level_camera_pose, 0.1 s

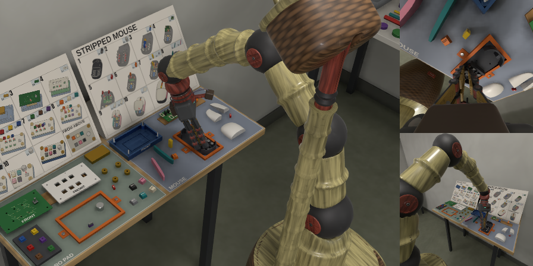R 77 1292 1395, 35 93 -7, 2 6 100, 9. Base. Camera 1327, 4 67 74, 100 -6 0
R519823599535593493502506600009 B500500500

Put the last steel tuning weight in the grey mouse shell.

R519823599535593493502506600024
